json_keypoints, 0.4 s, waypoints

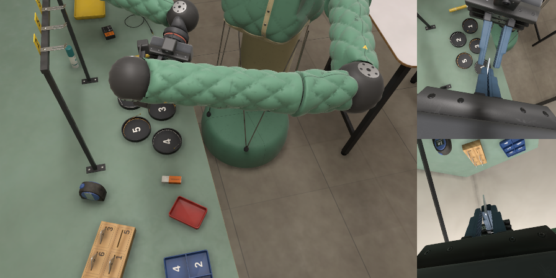R 750 -36 1171, 93 21 -31, -24 97 -5, 20. L 779 -29 1172, -52 -17 -83, -24 97 -5, 1. Camera 1231 341 1853, -49 -23 -84, -48 88 4
{"right": {"points": [638.7, -61.0, 1208.5, 754.7, -55.1, 1172.1, 745.2, -16.2, 1170.2]}, "left": {"points": [842.0, -8.6, 1272.0, 776.7, -18.7, 1171.3, 781.7, -39.1, 1172.3]}}

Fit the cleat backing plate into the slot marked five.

{"right": {"points": [627.5, -64.9, 1213.2, 743.2, -59.1, 1176.1, 733.7, -20.3, 1174.1]}, "left": {"points": [851.6, -5.6, 1282.1, 786.5, -16.1, 1181.3, 791.4, -35.8, 1182.3]}}
